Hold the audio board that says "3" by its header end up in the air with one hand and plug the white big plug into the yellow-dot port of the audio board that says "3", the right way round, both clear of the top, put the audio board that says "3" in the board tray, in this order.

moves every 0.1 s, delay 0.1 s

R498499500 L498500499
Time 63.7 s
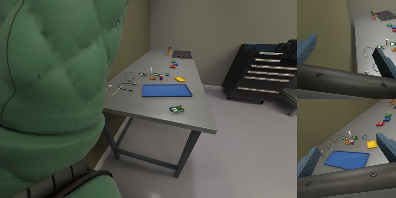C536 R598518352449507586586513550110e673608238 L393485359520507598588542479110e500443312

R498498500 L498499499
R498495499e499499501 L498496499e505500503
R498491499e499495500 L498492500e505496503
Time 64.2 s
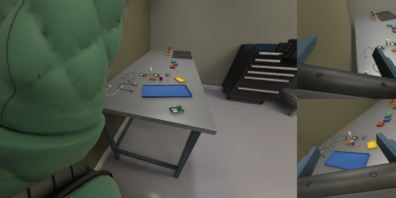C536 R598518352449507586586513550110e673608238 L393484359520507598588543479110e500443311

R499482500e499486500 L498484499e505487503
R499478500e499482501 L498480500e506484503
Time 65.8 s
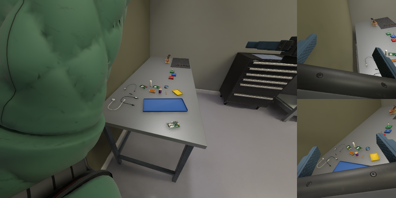C536 R598516352449507586586513550110e674607239 L393483359520507598588543479110e500443311

R498479500e499482501 L498479499e505483504
R498479499e499482500 L498479499e505483504
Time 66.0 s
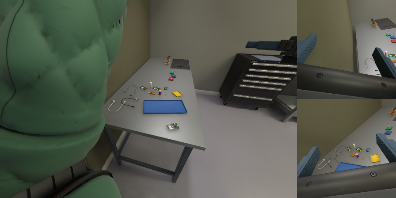C536 R598516352449507586586513550110e674607239 L393483359520507598588543479110e500443311

R498477499e499481501 L498478499e506483503
R498476499e499480502 L498478499e506482503
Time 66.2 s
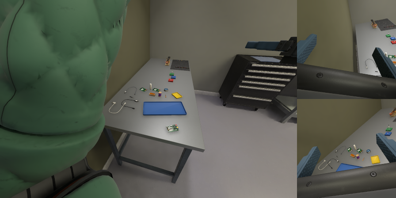C536 R598517352449507586586513550110e674607238 L393483359520507598588543479110e500443311

R498476499e499480501 L498478499e505482503
R498479499e499482501 L497480500e505483504
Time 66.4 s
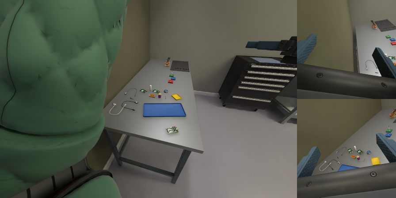C536 R598516352449507586586513550110e673607239 L393483359520507598588543479110e500443311

R498478500e499482501 L498479500e506483504
R498476500e499480502 L498477500e506482503
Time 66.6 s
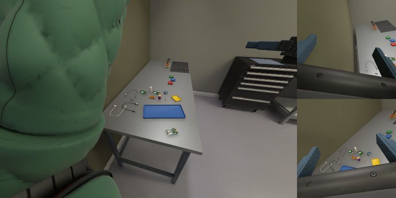C536 R598517352449507586586513550110e674607238 L393483359520507598588543479110e500443311

R498477500e499481501 L498478499e506482503
R498476499e499480501 L498477499e506482503
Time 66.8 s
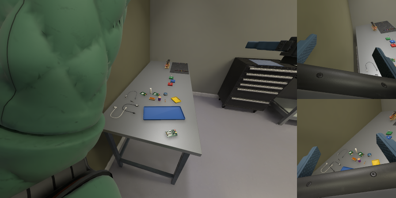C536 R598517352449507586586513550110e673607238 L393483359520507598588543479110e500443311

R498476499e499480502 L498477499e506483503
R498477499e499480502 L498478499e506483503
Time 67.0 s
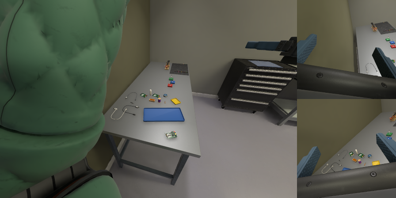C536 R598517352449507586586513550110e673607238 L393483359520507598588543479110e500443311

R498478500e499482501 L497479499e506484504
R498478500e499482501 L497479500e505483504
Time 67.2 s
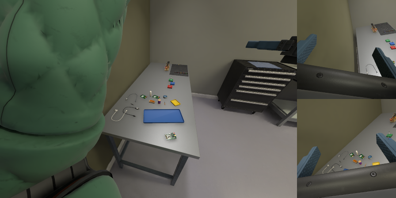C536 R598516352449507586586513550110e673607238 L393483359520507598588543479110e500443310

R498478499e498482501 L498480500e506483504
R498477499e498481501 L498479499e506482503
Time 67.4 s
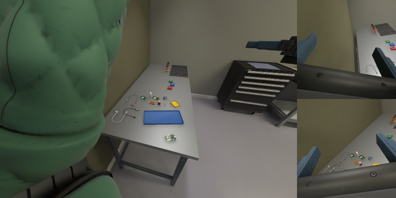C536 R598516352449507586586513550110e673607238 L393483359520507598588543479110e500443311

R498477499e499480501 L498478499e506482503
R498477499e499480501 L497477499e506483503
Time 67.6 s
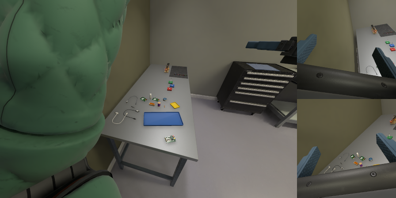C536 R598517352449507586586513550110e673607238 L393483359520507598588543479110e500443310

R498476499e499480502 L498477499e507483503
R497478500e498482502 L498479499e506484504
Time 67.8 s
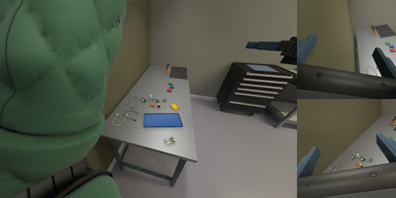C536 R598516352449507586586513550110e673607238 L393483359520507598588543479110e500442310

R497478500e498481502 L498479500e506483504
R498476500e499479501 L497477500e506482504
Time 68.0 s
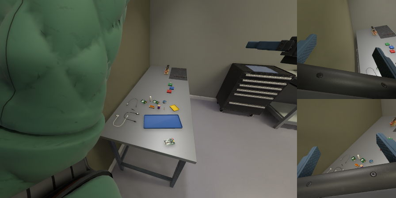C536 R598517352449507586586513550110e673607238 L393483359520507598588543479110e500442310

R498476499e499480501 L497478499e506482503
R498478499e498482501 L498480499e506483504
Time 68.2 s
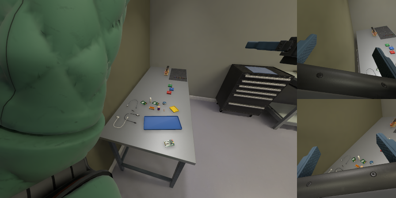C536 R598517352449507586586513550110e673607238 L393483359520507598588543479110e500442310

R498482499e498484499 L498483499e505483505
R498485500e498486498 L498485499e505485505
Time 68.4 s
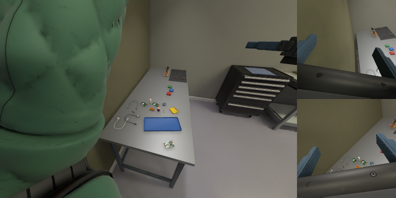C536 R598517352449507586586513550110e673607238 L393483359520507598588543479110e500442310

R498489500e498491500 L497489499e505491504
R497492499e498496502 L497494500e507498504
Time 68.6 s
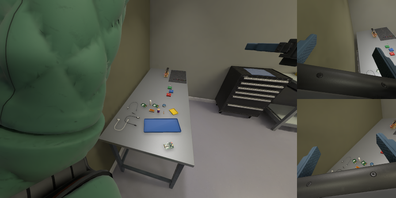C536 R598518352449507586586513550110e673608237 L393485359520507598588543479110e499442311

L498496500
R498497500
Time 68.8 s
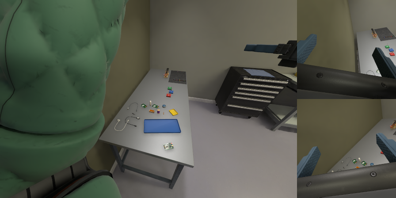C536 R598519352449507586586513550110e673608237 L393485359520507598588543479110e499442311

hold
hold
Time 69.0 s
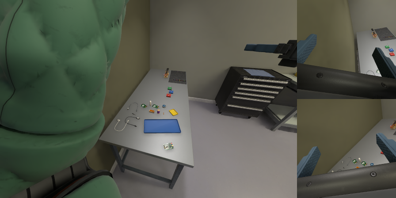C536 R598518352449507586586513550110e673608237 L393485359520507598588543479110e499443311

hold
R500505497498502500462 L500501502497498501460
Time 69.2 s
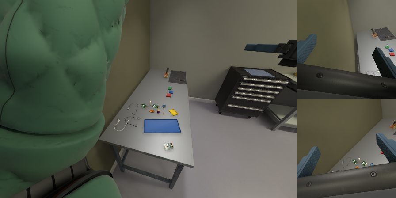C536 R598518352449507586586513550110e673608237 L393485359520507598588543479110e499442311

R503514495496503501500 L503503506492495502460
R506523493495505502500 L509505510488492503460
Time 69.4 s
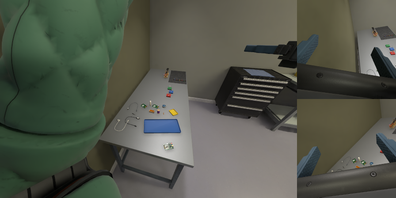C536 R598520351451508587587514548110e674608236 L394485359518510598588543479093e501443311

R509528492493506503500 L513507512486490503460
R508530492493506503500 L514507511486489503463e552551532
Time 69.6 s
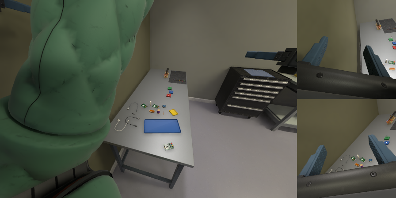C536 R600526350454511588588517544073e674610232 L396487362512520597588543481069e508448315

R507529492493506502500 L513507510487488503500e550559538
R504527493493506502500 L512509510489488502500e545563539
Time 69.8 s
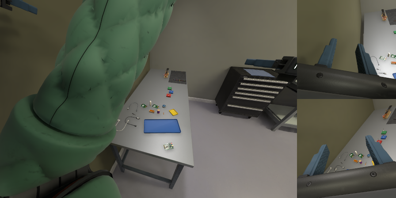C536 R602532348457514589589522539072e674612227 L399488364503530595589543484033e517457320

R502527493492506502500 L512509510489488502500e543567537
R501526492493506502500 L513509508490488502500e542563524
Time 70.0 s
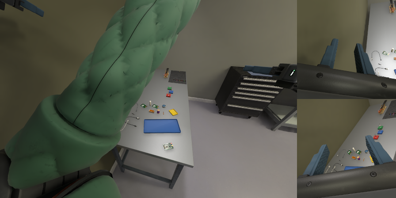C536 R603539347461518590591525534072e673614223 L402490366494537593589543488033e525469328

R501527492493506502500 L515509507491487502500e542566518
R502526492493506502500 L518509505492487501500e538574522
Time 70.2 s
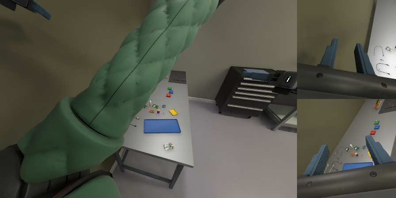C537 R604545345465523591592528528072e674616218 L406492368485544588589544493033e533481333

R503527493493507502500 L519510506492486501500e535578520
R502527495493507502500 L520512508493485501500e529582519
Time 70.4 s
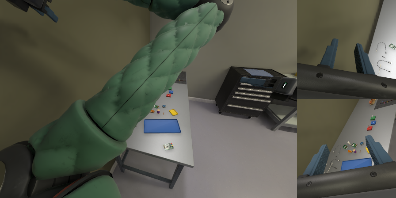C536 R605551344469527591592531523072e674617215 L410494369476549584590545499033e539494338

R500527495492506503500 L522512507494485501500e528582513
R499526495492506503500 L522514505496485500500e525584510
